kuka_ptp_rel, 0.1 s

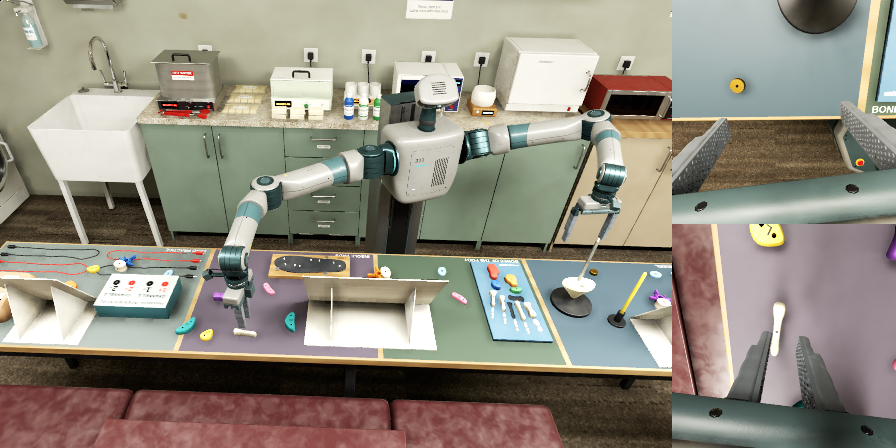R joints 94 82 -93 59 -89 91 -83, 460 -819 67, 0 1 -100, -87 50 1, 30. L joints 125 59 -122 105 106 -85 26, 564 398 167, 0 0 -100, -24 -97 0, 128. Torso joints 586. Base. Camera 1439 -879 1178, -74 28 -61, 34 94 2

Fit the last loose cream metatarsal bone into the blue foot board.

R: PTP_REL {A1 -0.10, A2 -0.09, A3 -0.01, A4 -0.26, A5 0.11, A6 -0.06, A7 -0.39}
